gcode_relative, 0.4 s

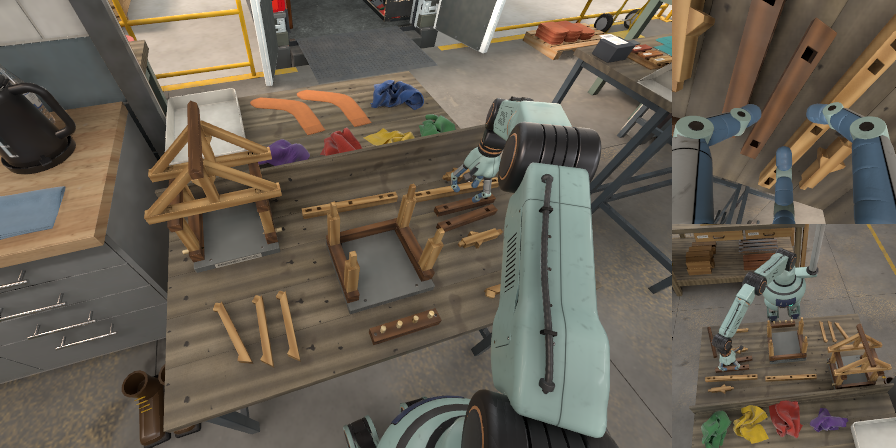R 541 -388 847, 0 0 -100, 100 -1 0, 52, tips 0 -34 146, 29 17 147, -29 17 146. Base. Head -17 53. Camera 43 188 1526, 58 -18 -80, -30 -96 0

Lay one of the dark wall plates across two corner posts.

G91 G1 X0.9 Y0.0 Z-2.7 A-0.3 B0.1 C0.2 S52.0
M100 (index) 1.2 -0.3 0.5
M100 (middle) -1.2 0.0 -0.1
